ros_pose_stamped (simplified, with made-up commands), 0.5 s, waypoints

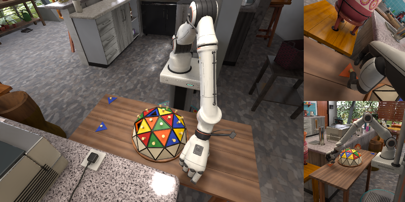R 680 247 34, 0 1 -100, 99 -10 0, 14, tips 24 42 154, 25 92 156, 9 62 105, -14 57 94, -30 55 85. Base. Camera 1008 185 789, -65 -29 -70, -36 93 -4
pose: {position: {x: 0.6796, y: 0.2467, z: 0.0336}, orientation: {x: -0.743, y: -0.670, z: -0.002, w: 0.002}}
gripper: {position: 0.0135}
thumb: {thumb_x: 0.0242, thumb_y: 0.0419, thumb_z: 0.1545}
index: {index_x: 0.0247, index_y: 0.0915, index_z: 0.1564}
middle: {middle_x: 0.0089, middle_y: 0.0618, middle_z: 0.1054}
ring: {ring_x: -0.0139, ring_y: 0.0572, ring_z: 0.0936}
little: {little_x: -0.0303, little_y: 0.0551, little_z: 0.0847}
base: {forward: 0.0000, left: 0.0000, turn_left: 0.000}

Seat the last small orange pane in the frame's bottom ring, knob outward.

pose: {position: {x: 0.6789, y: 0.2470, z: 0.0205}, orientation: {x: -0.743, y: -0.670, z: -0.010, w: 0.004}}
gripper: {position: 0.0136}
thumb: {thumb_x: 0.0241, thumb_y: 0.0419, thumb_z: 0.1545}
index: {index_x: 0.0238, index_y: 0.0915, index_z: 0.1562}
middle: {middle_x: 0.0088, middle_y: 0.0620, middle_z: 0.1049}
ring: {ring_x: -0.0140, ring_y: 0.0572, ring_z: 0.0938}
little: {little_x: -0.0300, little_y: 0.0551, little_z: 0.0847}
base: {forward: -0.0001, left: 0.0000, turn_left: 0.000}
